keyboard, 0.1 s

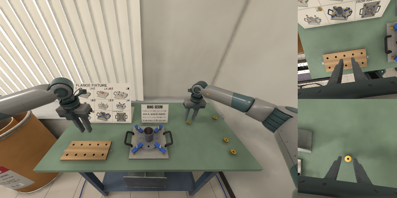R 299 546 512, 0 100 0, 100 0 1, 43. L -342 452 342, 0 100 0, 100 0 0, 29. Base. Head 0 35. Camera 748, 0 58 81, 100 0 0

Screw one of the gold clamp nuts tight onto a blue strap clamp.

R> d1 f8 x1
